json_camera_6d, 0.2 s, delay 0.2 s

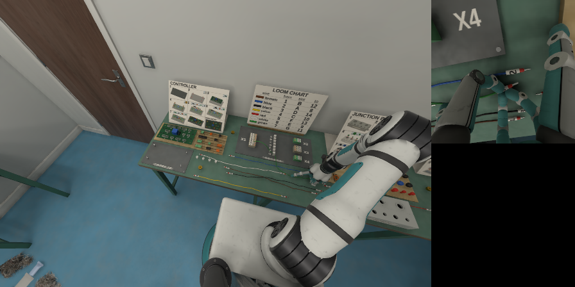R 580 213 946, 3 53 85, 18 83 -53, 4, tips 0 -10 132, 106 -35 135, 7 9 133, -5 6 133, -111 -36 131. Base. Camera 1760, 0 -55 -83
{"arm": {"position": [0.580, 0.213, 0.946], "rotation": [0.983, -0.168, 0.071, 0.180, 0.830, -0.529], "gripper": 0.004, "thumb": [0.000, -0.010, 0.132], "index": [0.106, -0.035, 0.135], "middle": [0.007, 0.009, 0.133], "ring": [-0.005, 0.006, 0.133], "little": [-0.111, -0.036, 0.131]}, "base": [0.000, 0.000, 0.000]}

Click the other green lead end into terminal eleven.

{"arm": {"position": [0.577, 0.195, 0.924], "rotation": [0.971, -0.220, 0.099, 0.238, 0.818, -0.524], "gripper": 0.000, "thumb": [0.000, -0.007, 0.130], "index": [0.102, -0.034, 0.138], "middle": [0.004, 0.005, 0.130], "ring": [-0.003, 0.003, 0.130], "little": [-0.101, -0.033, 0.139]}, "base": [0.000, 0.000, 0.000]}
